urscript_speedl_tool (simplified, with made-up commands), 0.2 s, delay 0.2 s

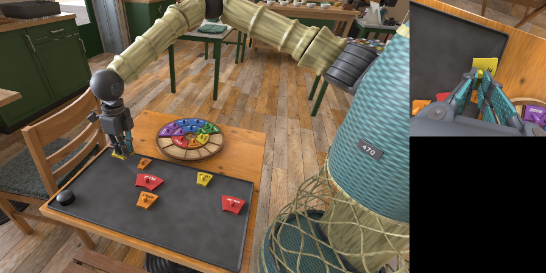R -263 486 557, -1 100 0, 29 0 96, 12. Base. Camera 1299, 2 61 80, 100 -3 0

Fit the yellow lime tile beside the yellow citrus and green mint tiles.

speedl(in_tool([-0.151, 0.145, -0.041, 0.01, 0.02, 0.82]), a=5)
rq_move(255)
set_base([0.000, 0.000, 0.00])
